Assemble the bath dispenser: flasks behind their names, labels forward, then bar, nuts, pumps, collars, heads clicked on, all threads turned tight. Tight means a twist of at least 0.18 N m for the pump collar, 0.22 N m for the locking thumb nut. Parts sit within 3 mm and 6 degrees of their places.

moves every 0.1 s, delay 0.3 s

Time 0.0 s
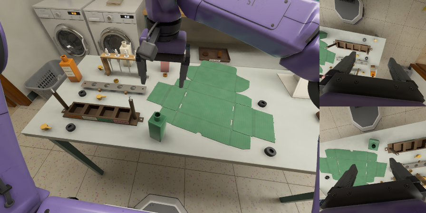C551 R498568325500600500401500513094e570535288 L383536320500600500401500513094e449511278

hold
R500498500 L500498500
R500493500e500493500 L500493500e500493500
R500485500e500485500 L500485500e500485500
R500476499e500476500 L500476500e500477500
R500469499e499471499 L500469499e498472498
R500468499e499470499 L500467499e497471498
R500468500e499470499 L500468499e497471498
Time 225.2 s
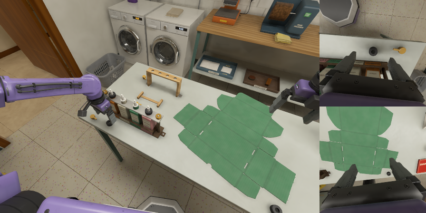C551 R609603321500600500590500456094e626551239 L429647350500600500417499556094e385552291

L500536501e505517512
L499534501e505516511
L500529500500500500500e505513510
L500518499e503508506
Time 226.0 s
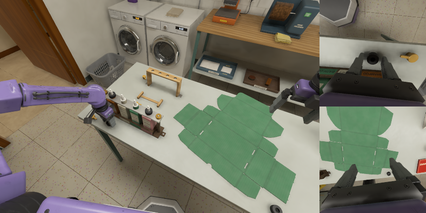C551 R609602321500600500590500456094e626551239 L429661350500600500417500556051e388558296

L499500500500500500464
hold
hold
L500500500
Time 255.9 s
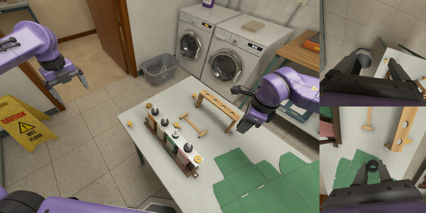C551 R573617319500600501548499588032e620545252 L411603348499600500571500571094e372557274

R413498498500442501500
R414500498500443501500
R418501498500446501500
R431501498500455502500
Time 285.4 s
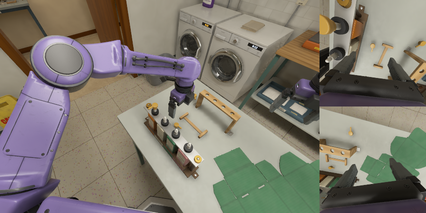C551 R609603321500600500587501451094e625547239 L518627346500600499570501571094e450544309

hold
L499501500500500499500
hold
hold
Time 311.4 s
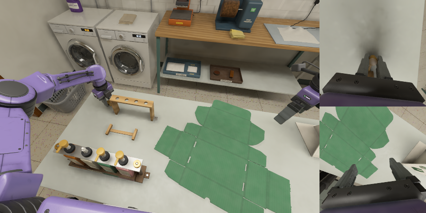C551 R610603321500600500590500543094e626550239 L421658382500600500562500579024e401568308

hold
hold
hold
R499500500 L499500500 B499500500
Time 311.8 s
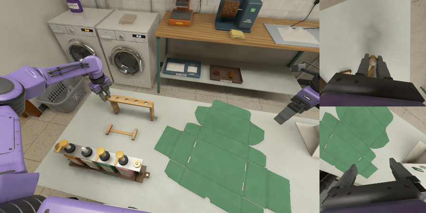C551 R610603321500600500590500543094e626550239 L421647382500600500562500579024e399564306

B491500506
B477500517
B461499531
R497496495 L497496495501499500500 B448498543
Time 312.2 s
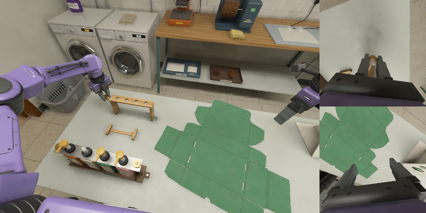C551 R609603321500600500590500543094e626550238 L421647382500600500562500579024e399563306

L496496494 B442497548
L497498496 B442497546
B448497541
B460498530
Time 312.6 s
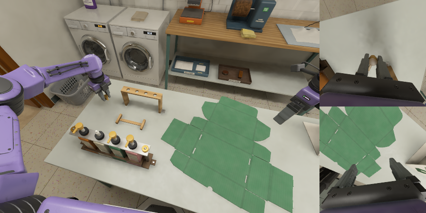C551 R609603321500600500590500543094e626550239 L421647382500600500561500579024e401563310

L503501503 B476499518
R503502503 L503501504
hold
hold
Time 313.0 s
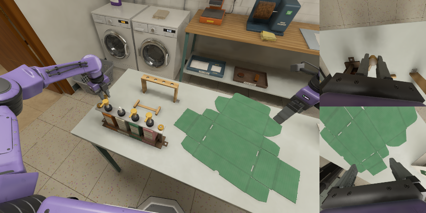C551 R609602322500600501590500543094e626550241 L421646382500600501561499579024e399563309

hold
hold
hold
hold
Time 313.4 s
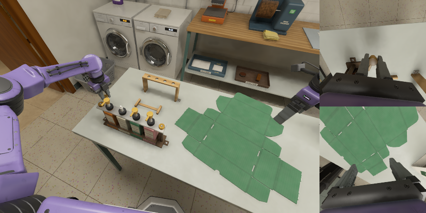C551 R609603321500600500590500543094e625550238 L421647381500600500561500579024e399563305

hold
hold
hold
L500500499
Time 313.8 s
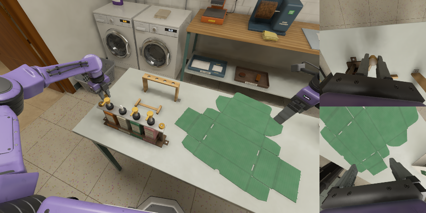C551 R609603321500600501590500543094e626550239 L421646382500600500561500579024e399563307

hold
hold
L501489499500504500500
L503475497500509500500
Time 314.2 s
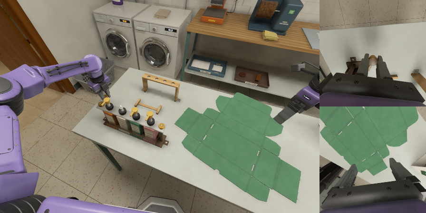C551 R609603321500600500590500543094e626550239 L421647382500600500561500579024e399563306

L506455493500517500500
L509440488500523500500
L515431483500529500500
L520430476499533500500e487475481
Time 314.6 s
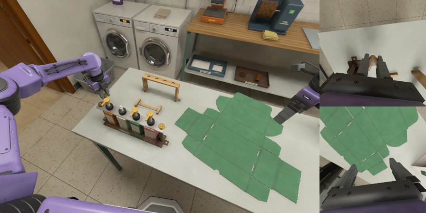C551 R609603321500600500590500543094e626550238 L422642381500600500565500576024e398562305

L529437467499536500500e486479480
L536446458499537500500
L544460449499537500500
L548473444499536500500
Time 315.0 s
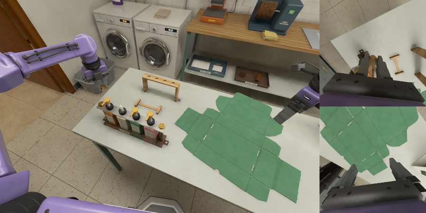C551 R609603321500600500590500543094e626550239 L427621376500600501586500551024e394553300

L550486442499533500500
L548494444499530500500
L540499453499524500500e498497497
L530501465499517500500e500499500
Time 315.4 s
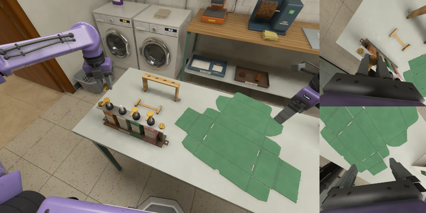C551 R609603321500600500590500543094e626550239 L441608360500600501599500512024e390547294

L518501479499510500500
hold
hold
hold
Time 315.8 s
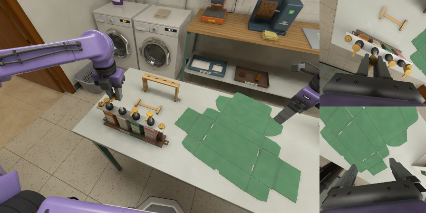C551 R609603321500600500590500543094e626550239 L453607345499600501599501485024e389546292

hold
L500512500500502499500
L500523500500503499500
L500529500
L500525501
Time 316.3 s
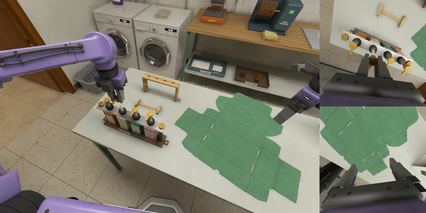C551 R609603321500600500590500543094e626550239 L455607344500600500599500483024e389546292

L500516501
hold
hold
L500501499
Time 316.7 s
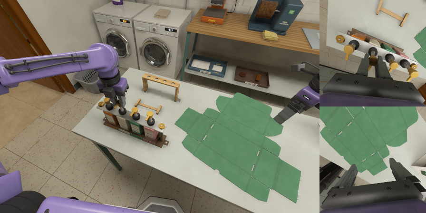C551 R609603321500600500590500543094e626550239 L455616344500600500598500480024e389549293

hold
hold
L500505500
L500509500
L500513500
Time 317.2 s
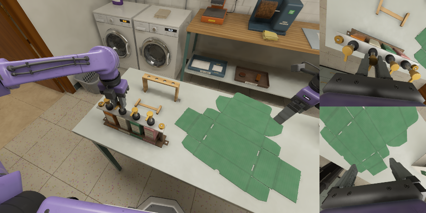C551 R609603321500600500590500543094e626550239 L455617344500600500598500480024e388549293

L500514500
L500514500
hold
hold
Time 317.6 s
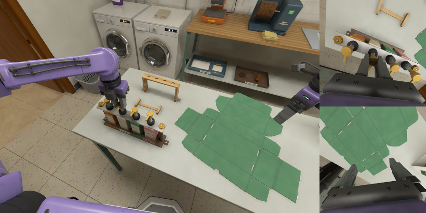C551 R609603321500600501590500543094e626550239 L455618344501600501598500480024e388550294

hold
L499504500
L499499500
L500498500
L500498500
hold
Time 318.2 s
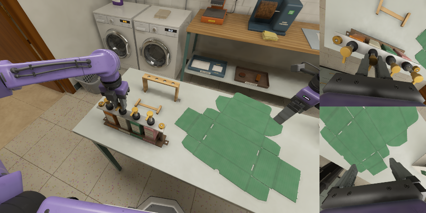C551 R609603321500600501590500543094e626550239 L455619344500600501598500480024e388550295

hold
hold
hold
L500499500500500500514
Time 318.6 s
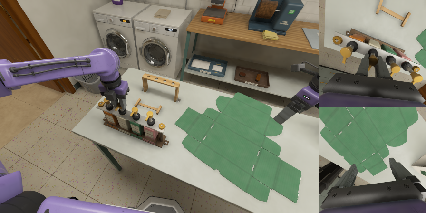C551 R609603321500600500590500543094e626550239 L455619344500600500598500480024e389550293

hold
hold
hold
L500495500
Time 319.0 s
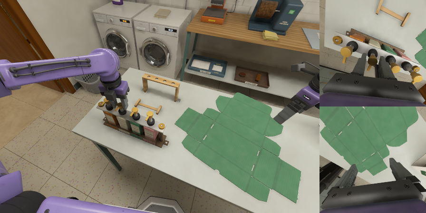C551 R609603321500600500590500543094e626550239 L455619344500600500598500480038e388550293

L500485500
L497472500500500500540e498493494
L491460500e496491490
L478455501500500500538e489493484
L462454503e483496478
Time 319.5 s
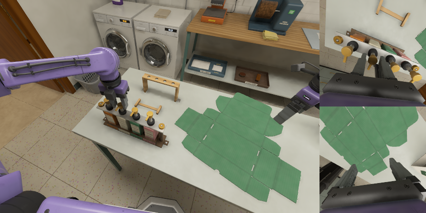C551 R609603321500600500590500543094e626550239 L455617344501600500598499480038e389549293

L445463505e476504474
L433477506e472514472
L426490506
L426498506
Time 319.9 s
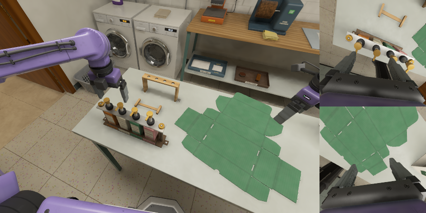C551 R609603321500600500590500543094e625550239 L449603344501600500598500480094e385547289

L434501506
L448501505
L465502503
hold
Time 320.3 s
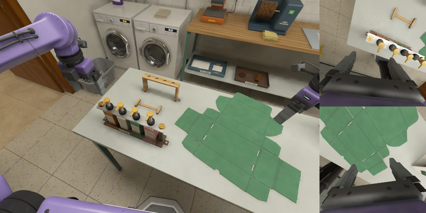C551 R609603321500600500590500543094e626550239 L427597346501600500598499480094e376552279

hold
L498500500
hold
hold
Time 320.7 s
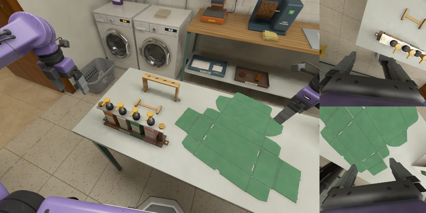C551 R610603321500600500590500543094e626550239 L413598347501600500598499480094e373557275

L511500497500501500500
L525500494500502500500
L546500490500504500500
L561499486500505500500
L573499483500506500500e520479521
